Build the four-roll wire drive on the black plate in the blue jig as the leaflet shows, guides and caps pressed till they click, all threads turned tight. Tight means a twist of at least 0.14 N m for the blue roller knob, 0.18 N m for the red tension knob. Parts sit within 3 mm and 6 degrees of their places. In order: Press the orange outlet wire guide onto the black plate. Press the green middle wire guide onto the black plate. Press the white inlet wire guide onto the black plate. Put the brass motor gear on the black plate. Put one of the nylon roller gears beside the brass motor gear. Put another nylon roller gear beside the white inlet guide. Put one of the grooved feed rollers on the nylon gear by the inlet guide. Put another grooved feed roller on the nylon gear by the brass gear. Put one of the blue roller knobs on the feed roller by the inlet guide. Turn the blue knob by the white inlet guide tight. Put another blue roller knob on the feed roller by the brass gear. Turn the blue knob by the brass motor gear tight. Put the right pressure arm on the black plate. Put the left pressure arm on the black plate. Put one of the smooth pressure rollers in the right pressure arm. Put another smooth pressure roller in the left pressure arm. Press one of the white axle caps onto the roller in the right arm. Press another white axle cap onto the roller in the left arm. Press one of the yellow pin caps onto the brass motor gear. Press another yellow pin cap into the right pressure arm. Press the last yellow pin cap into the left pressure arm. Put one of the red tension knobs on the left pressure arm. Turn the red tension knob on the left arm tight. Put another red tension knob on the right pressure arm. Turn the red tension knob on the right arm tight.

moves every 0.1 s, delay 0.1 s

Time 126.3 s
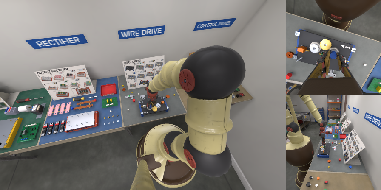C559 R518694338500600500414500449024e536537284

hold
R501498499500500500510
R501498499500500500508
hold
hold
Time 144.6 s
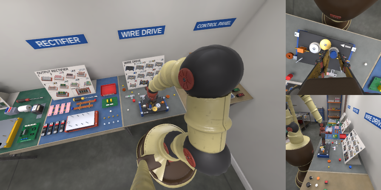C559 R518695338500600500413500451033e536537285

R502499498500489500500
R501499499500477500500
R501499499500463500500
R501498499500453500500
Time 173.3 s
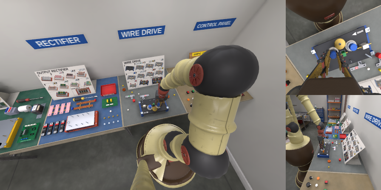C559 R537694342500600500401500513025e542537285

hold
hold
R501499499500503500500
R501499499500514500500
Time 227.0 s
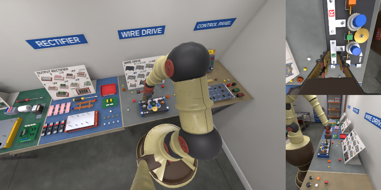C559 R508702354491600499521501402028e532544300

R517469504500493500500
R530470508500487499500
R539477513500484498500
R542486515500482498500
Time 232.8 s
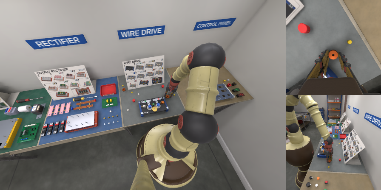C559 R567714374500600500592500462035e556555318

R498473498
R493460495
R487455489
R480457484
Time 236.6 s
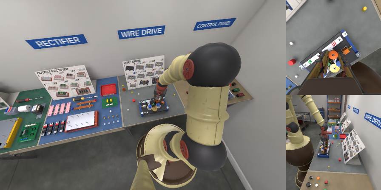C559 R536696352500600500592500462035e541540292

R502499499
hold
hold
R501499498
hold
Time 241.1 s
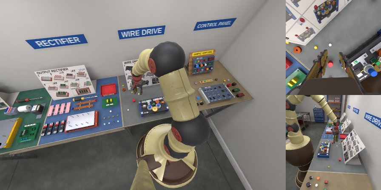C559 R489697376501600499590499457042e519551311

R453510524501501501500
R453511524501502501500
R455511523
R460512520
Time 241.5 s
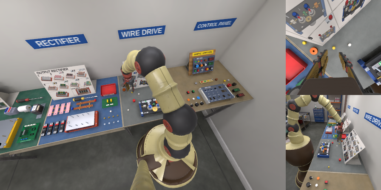C559 R469702386501600499589498454042e508560320

R468510517
R475509513
R483507509
R490506505
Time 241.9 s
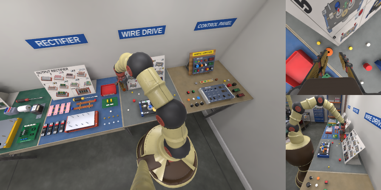C559 R454707393501600499589499454042e499570326

R496503502
hold
hold
hold
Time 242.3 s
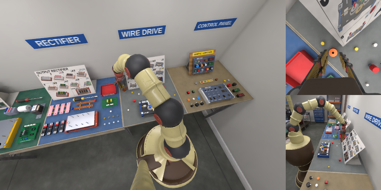C559 R451709395501600500589499454042e497573327

hold
R501498499500501500508
hold
hold
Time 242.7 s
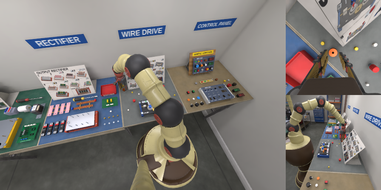C559 R451709395501600500588500453042e497572327

hold
hold
hold
R502500500
R502505501
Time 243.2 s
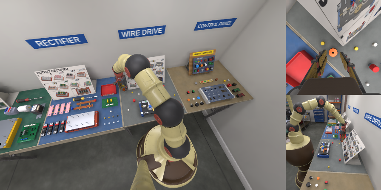C559 R451709395501600500588500453050e497572327

R502510502
R501510501
R501506500
hold
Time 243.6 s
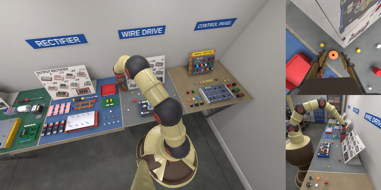C559 R451713396501600500588499453050e497575328

hold
hold
hold
R501499500500500501475
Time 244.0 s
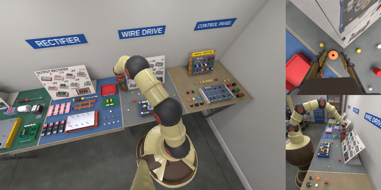C559 R451714396501600500588500453050e497575329

hold
hold
hold
hold
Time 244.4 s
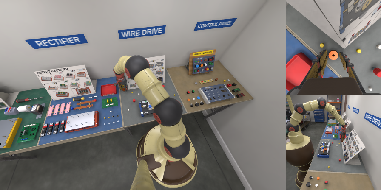C559 R451714396500600500588500453043e497575329

hold
R501498499
hold
hold
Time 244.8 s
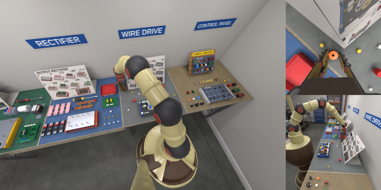C559 R451714396500600500588500453035e497575329

hold
R503488497
R507478494500499500500
R518470488500496500500
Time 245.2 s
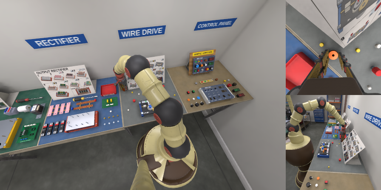C560 R452712395500600500588500453035e497574328

R529470479500492500500
R537472474500488500500
R540475472499486499500
R540480470499484499500
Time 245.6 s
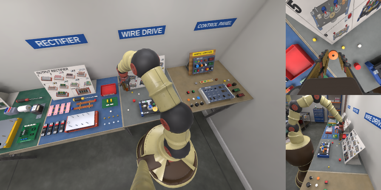C559 R464700387499600501594501466035e505562320

R540482470499483499500
R542483469499483499500
R542483470500482499500
R543485469499482499500
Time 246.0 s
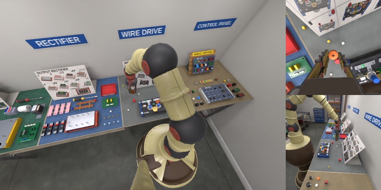C559 R480693374499600501599501489035e516551309

R543486469499482499500
R543488469499483499500
R543490469500485499500
R542493470500487499500
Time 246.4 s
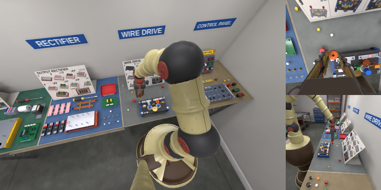C559 R497688362499600500599500515035e526542298

R540495472499488499500
R535499475499492499500
R528503480499496499500
R519507486
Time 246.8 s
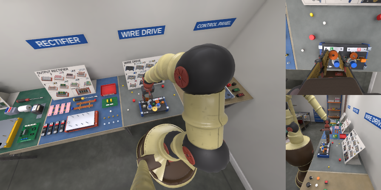C559 R512687351499600501596500529035e534538288

R512509492500499500500
R506509496
R503506498500500500500
R501503499
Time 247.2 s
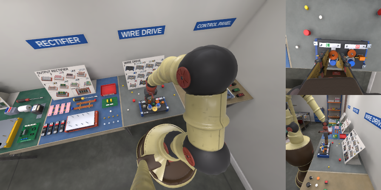C559 R516692348500600500595500530035e535538287

hold
R501499499
hold
hold
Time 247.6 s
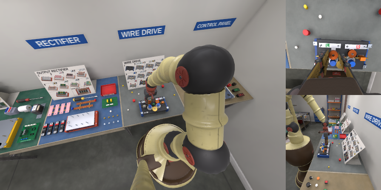C559 R516692348500600500595500530035e535539288

hold
R501500500
R501502500
R501503499
R502503499
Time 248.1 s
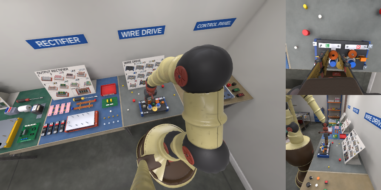C559 R516693348500600500596500530035e535539289

R502503499
R501503499
R501502499
R501501499
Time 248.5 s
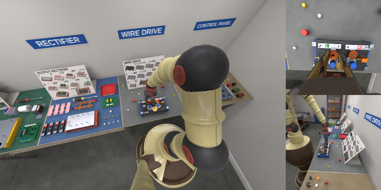C559 R516695348500600500596500530035e534540290

hold
R501499499
hold
R501499500
hold
R501499500
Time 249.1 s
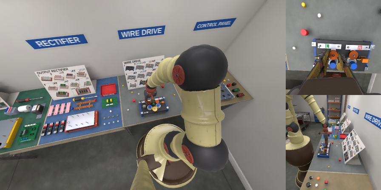C559 R516696348500600500595500530035e534540291

R502499500
hold
R502499499
hold
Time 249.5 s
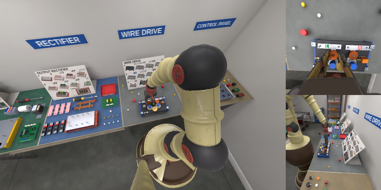C559 R516696348500600500596500530035e534540291

R501499498
R501499499
R501500499
R501501499
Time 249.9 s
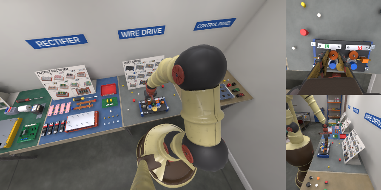C559 R516697348500600500595500530035e534540291

R501501499
R501501500
R501501500
R501501499
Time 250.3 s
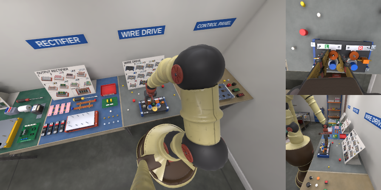C559 R516698348500600500595500530035e534541292

R501502499
hold
hold
R501498499500500500500
hold
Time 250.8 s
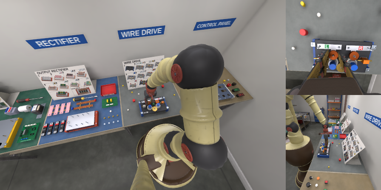C559 R516698348499600499595501530035e534541293

hold
hold
R501499499500500500510
R501499500500500500507
hold
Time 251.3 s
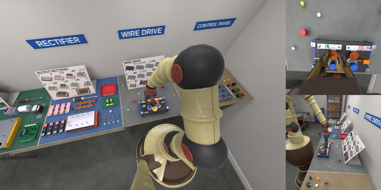C559 R516698348500600499595501530035e534541292

hold
hold
R501499499
hold
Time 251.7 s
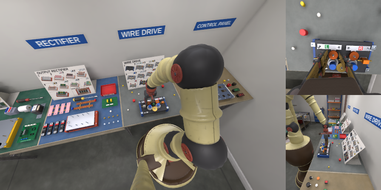C559 R516698348500600499595501530042e534541293

R501493499501500500500
R501486499
R497482504
R492484510
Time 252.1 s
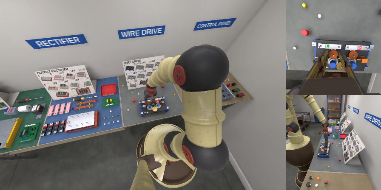C559 R516694348500600500595500530042e535540290

R484489523500501500500
R476495534500502500500
R471500540500503500500
R470504540500503500500
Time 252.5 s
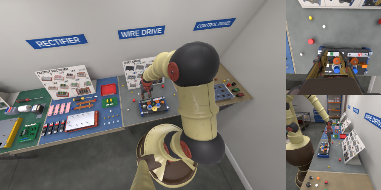C559 R508691360500600500596500528042e532541294

R471510538500503500500
R473515536501503501500
R477521531501503501500
R483524524
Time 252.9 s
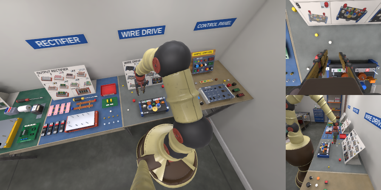C559 R496697375501600499597500524042e524548308

R489525515501502501500
R494522508
R498516502
R500509500
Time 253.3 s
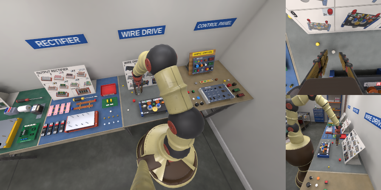C559 R491707381501600499598500521042e519557318

R501504500
hold
hold
hold
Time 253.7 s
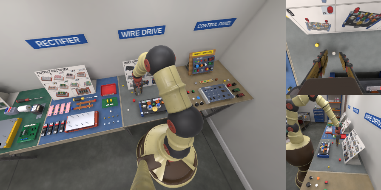C559 R491709381500600500598500521042e518559320

R502506499500500500486
R503514499
R503514499
R501508500
R501503499
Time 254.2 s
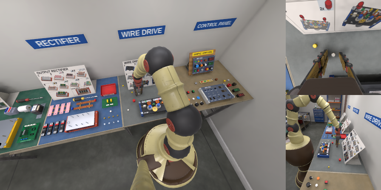C559 R492714381500600500598500521042e517561322

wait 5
R501499499500500500490
R501499499500500500490
R501499499500500500490
hold
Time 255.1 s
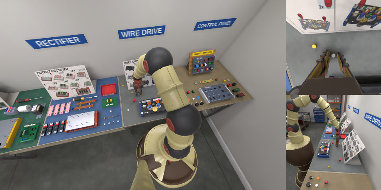C559 R491715381500600500598500521028e517562322

hold
R501499499500500500480
hold
R501498500
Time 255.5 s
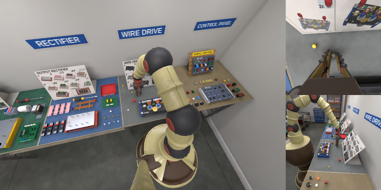C559 R491715381500600500598500521018e517562322

hold
hold
hold
hold
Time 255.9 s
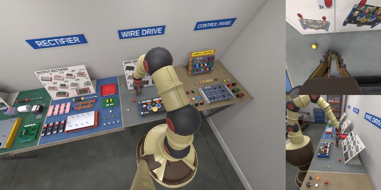C559 R491715381500600500598500521013e517562322

hold
hold
hold
hold
R504487497500501500500
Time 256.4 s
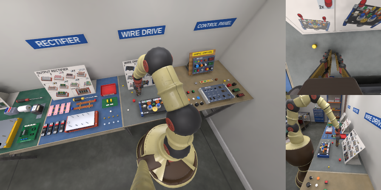C559 R491715381500600500598500521013e517562322

R509475494500503500500
R519467487500509500500
R529469480500515500500
R534474478500518500500
